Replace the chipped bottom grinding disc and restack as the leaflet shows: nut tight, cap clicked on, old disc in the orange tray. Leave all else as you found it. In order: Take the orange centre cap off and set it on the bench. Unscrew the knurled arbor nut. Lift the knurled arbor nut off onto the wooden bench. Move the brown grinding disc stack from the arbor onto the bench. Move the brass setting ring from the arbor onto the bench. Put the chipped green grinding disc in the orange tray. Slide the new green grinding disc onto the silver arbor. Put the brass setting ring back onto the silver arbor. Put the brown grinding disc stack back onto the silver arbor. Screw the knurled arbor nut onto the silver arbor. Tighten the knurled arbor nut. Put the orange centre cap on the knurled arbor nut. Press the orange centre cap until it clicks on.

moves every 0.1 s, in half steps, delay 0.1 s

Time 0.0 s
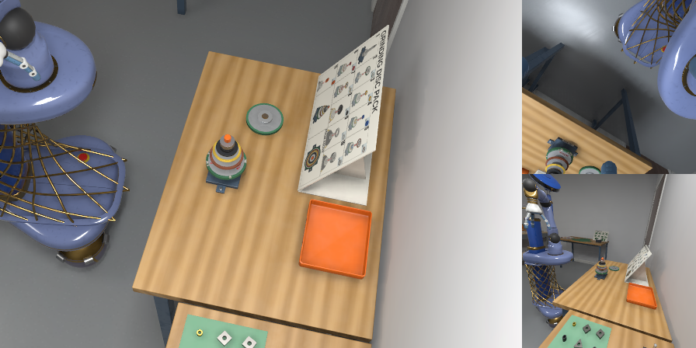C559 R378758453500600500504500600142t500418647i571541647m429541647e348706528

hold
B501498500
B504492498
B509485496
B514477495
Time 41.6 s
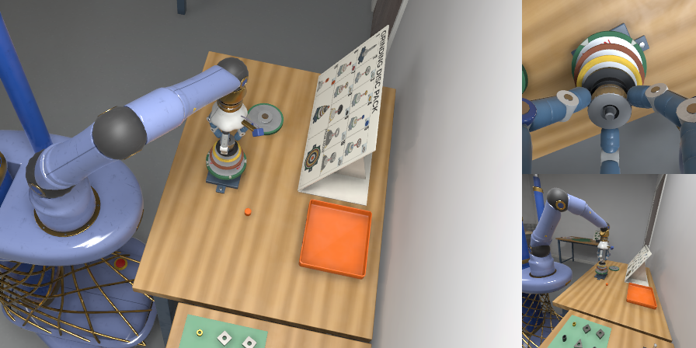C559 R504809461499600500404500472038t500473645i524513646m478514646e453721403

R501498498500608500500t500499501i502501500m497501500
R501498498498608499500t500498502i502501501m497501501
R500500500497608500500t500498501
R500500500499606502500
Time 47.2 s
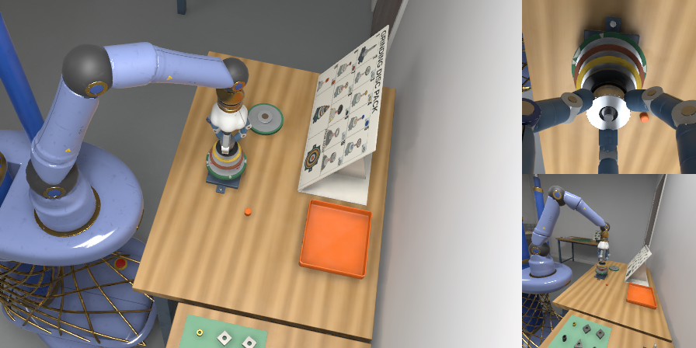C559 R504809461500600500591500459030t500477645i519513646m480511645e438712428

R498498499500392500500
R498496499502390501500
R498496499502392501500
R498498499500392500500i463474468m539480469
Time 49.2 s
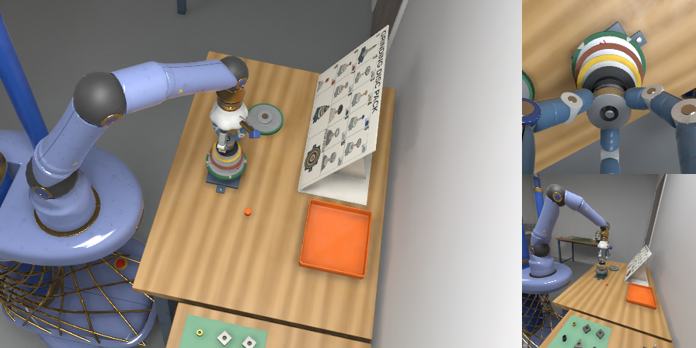C559 R504808461499600500406499467030t500477645i521511646m481512645e445715415

R498498499502434501500e562556409
R503496500501464498500m537480471e545546434
hold
hold
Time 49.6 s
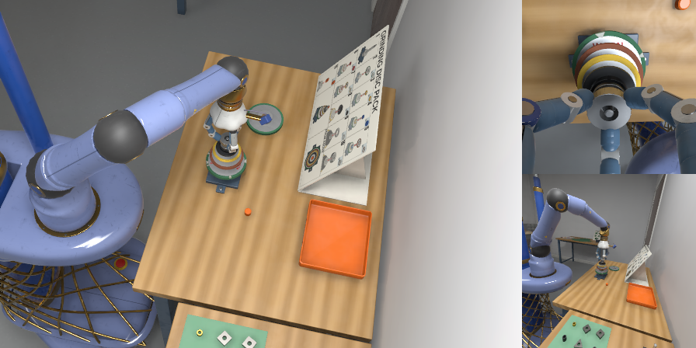C559 R504808461500600500433500425030t500477645i521511646m482512645e455724399

hold
R500476500e499500494
R500454497502502501500e494500488
R495446484500516500500e489500477
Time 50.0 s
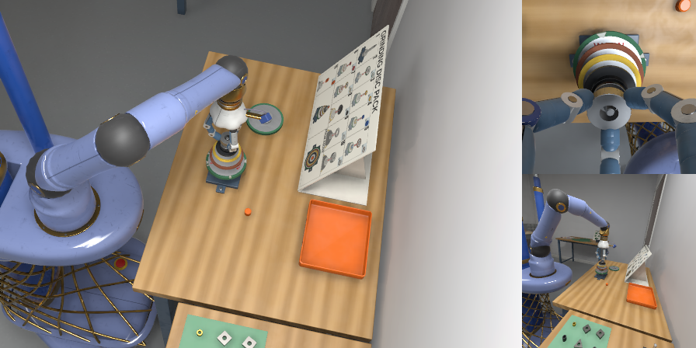C559 R504806461500600500433500425030t500477645i521511646m481512645e455724399

R490452466499532502500e484502464
R484470437499540502500e468498449
R478488412500540500500e444488444
R473498398500540500500i461476467m537479471
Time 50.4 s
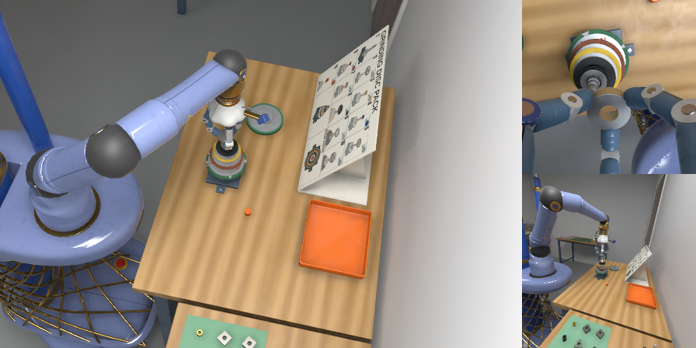C559 R502797454500600500420500440030t500477645i521511646m481512645e450723391

R471506397499540502500
R474522400499540502500
R476542408499540502500
R479568427499540502500
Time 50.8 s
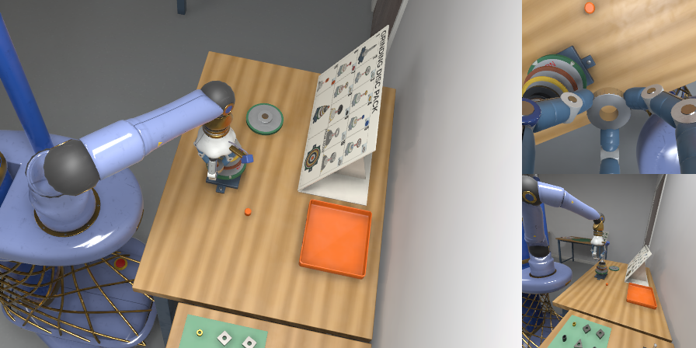C559 R496800430501600501405501469030t500477645i520511646m481512645e432720379

R487588451499540502500
R492600474499540502500
R494604491500540500500
R498602499500540500500e546506526
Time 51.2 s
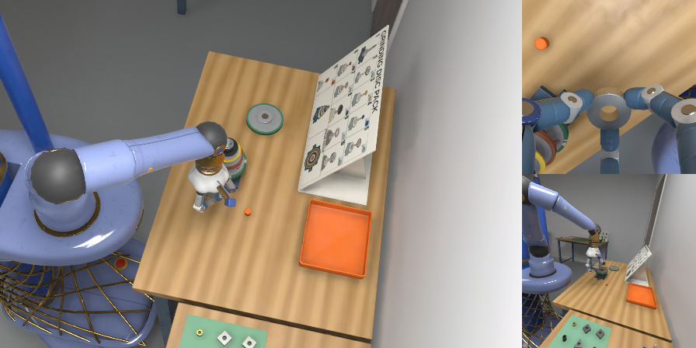C559 R493817421499600500400499495030t500477645i520511646m481512645e433721378

R499598502498540499500
R499576502498538499500
R499556502500536497500
R500542500500524497500i461476467m536478471
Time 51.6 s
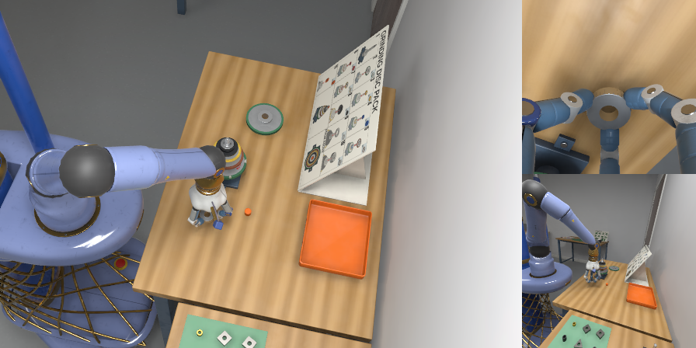C559 R493837420499600500403499524030t500477645i520511646m481512645e443724382

R499530502
R500516500
hold
hold
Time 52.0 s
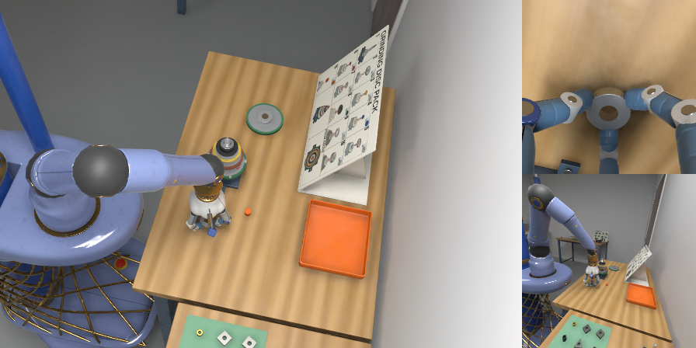C559 R493845420500600500406500535030t500477645i520511646m481511645e447725383

hold
Rt500517492i478486487m521488489
Rt500499500i499500500m501500500
R500500500i501500500m499500500
Rt500499500i501500500m499501500
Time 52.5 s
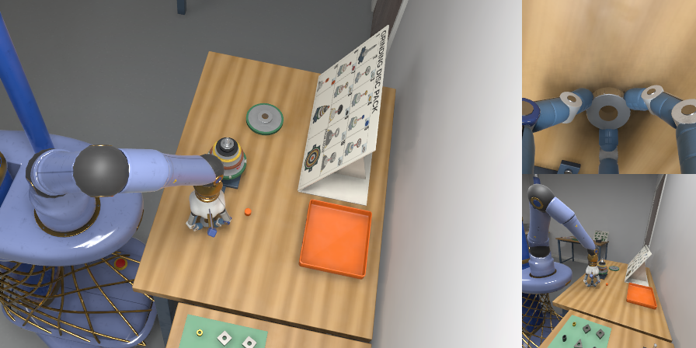C559 R493845420500600500406500534032t500475645i520512646m480511646e447725384

Rt500499499i501500499m499501499
Rt500498499i501501499m499501499
Rt500497500i502501500m498501500
Rt500498500i502501500m499501500
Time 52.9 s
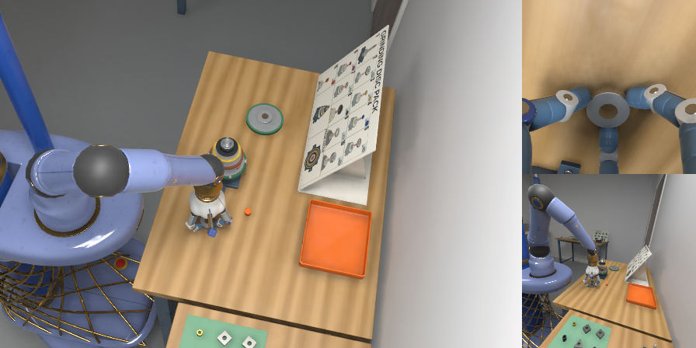C559 R493845420500600500406500534037t500472645i523513646m478513645e447725384

Rt500499501i503502501m498501501
Rt500499501m497502501
Rt500499501i502501500
Rt500499501
hold
R500486500t500494500i505503500m495503500
R500460500t500489500i510506500m490506500
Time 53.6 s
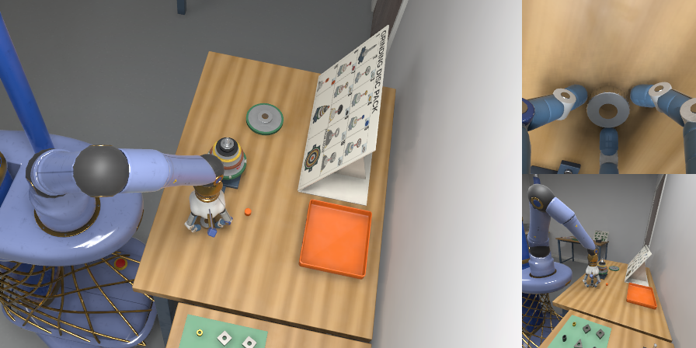C559 R493844420500600500406500534044t500470647i526515646m474515646e447725384

R500432500t500484500i514508500m486508500
R501408498t500483500i516509500m484509500
R501392498t500482500i516509500m483510500
R500388500t500486500i513508500m487508500
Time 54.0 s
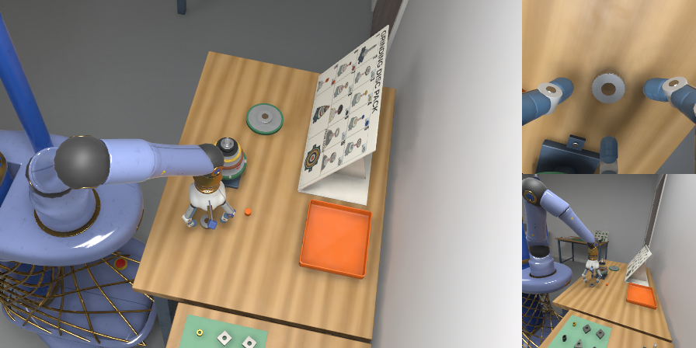C559 R493831420501600500406501534074t500454647i539522646m461522647e438720385

R502394507i508505500e451476513
R507406518
R508426523500504503500
R506452522500512503500
